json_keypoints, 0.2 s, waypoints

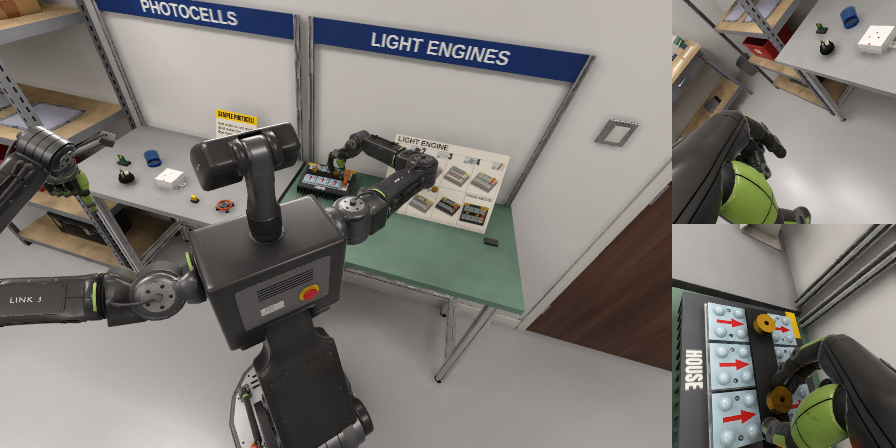R 520 -462 80, -1 -1 -100, 98 18 -1, 30, tips 15 24 124, 24 69 125, 7 69 125, -10 41 65, -21 39 59. L 380 331 333, -1 0 -100, -95 -32 1, 36, tips 15 -12 124, 15 -82 125, 6 -43 74, -10 -40 66, -22 -39 59. Base. Camera -421 117 870, 60 -38 -70, -49 -87 5
{"right": {"points": [520.8, -461.3, 199.9, 495.0, -466.8, 80.1, 544.2, -457.9, 79.6], "thumb": [15.0, 24.2, 124.5], "index": [24.1, 69.1, 125.3], "middle": [6.6, 69.2, 125.3], "ring": [-9.7, 40.5, 65.5], "little": [-21.4, 38.8, 59.5]}, "left": {"points": [380.6, 331.5, 453.5, 353.4, 322.3, 333.6, 406.4, 340.1, 333.3], "thumb": [14.7, -11.6, 124.3], "index": [14.9, -81.6, 125.5], "middle": [6.2, -43.5, 74.0], "ring": [-9.9, -39.8, 65.8], "little": [-21.5, -38.8, 59.5]}, "base": [0.0, 0.0, 0.000]}

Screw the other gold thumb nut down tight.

{"right": {"points": [521.2, -461.6, 200.5, 499.2, -474.6, 80.7, 542.5, -451.1, 80.3], "thumb": [14.9, 24.3, 124.5], "index": [24.1, 68.8, 125.2], "middle": [6.6, 69.1, 125.2], "ring": [-9.8, 40.1, 65.5], "little": [-21.2, 38.8, 59.6]}, "left": {"points": [380.3, 331.5, 453.8, 353.0, 322.2, 333.9, 406.2, 340.1, 333.6], "index": [15.0, -81.4, 125.5], "middle": [6.2, -43.9, 74.2], "ring": [-9.9, -39.8, 65.7], "little": [-21.3, -38.8, 59.6]}}
